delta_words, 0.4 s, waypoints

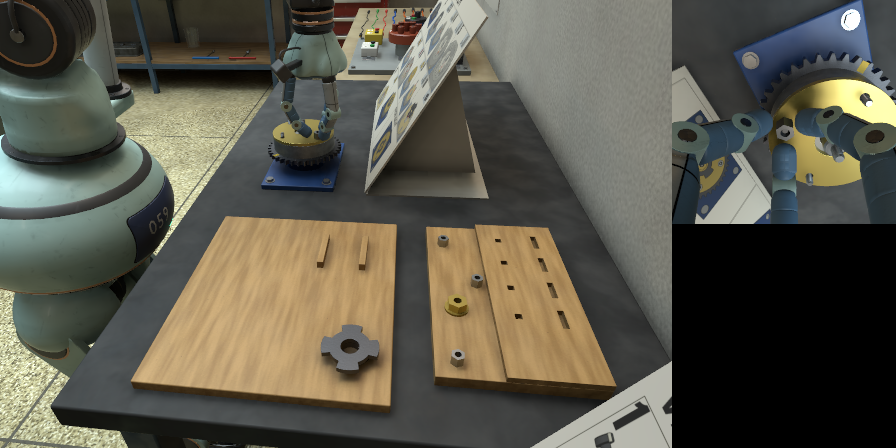R -37 298 710, -1 100 0, -53 -1 85, 19, tips 0 -18 147, 15 9 147, -15 9 147. Base. Camera 1246, -2 57 82, 100 3 0

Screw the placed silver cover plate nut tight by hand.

R down 3 away 1 ccw 32 close 19t500507500i493497499m506496500 B500500500
